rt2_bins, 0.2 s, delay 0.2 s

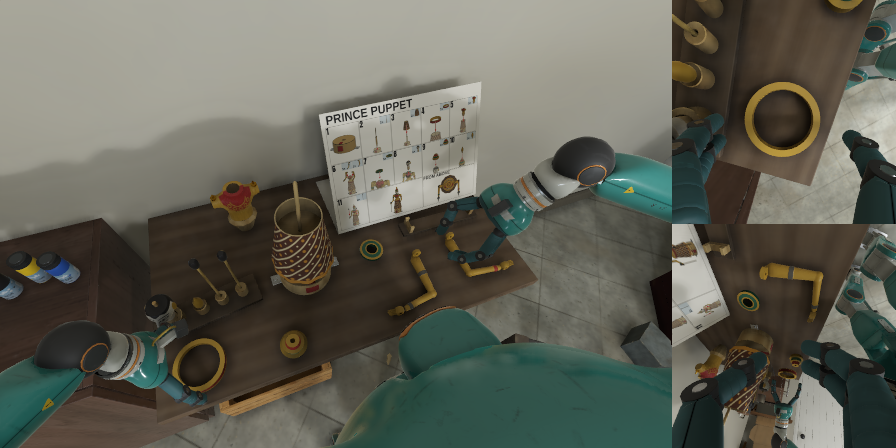R 357 -117 195, 3 57 -82, -95 -25 -21, 35, tips 0 -26 145, 12 25 147, -12 26 147. L 258 404 60, 9 -22 -97, -91 -41 1, 122, tips 0 70 145, 12 -69 147, -12 -69 146. Base. Camera 87 169 709, 55 -13 -82, -18 -98 3

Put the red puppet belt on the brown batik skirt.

0 128 128 128 128 128 128 185 128 128 128 128 128 128 128 128 128 130 126 117 128 127 128 9 128 128 128 128 128 128 128 128 128 128 128 128
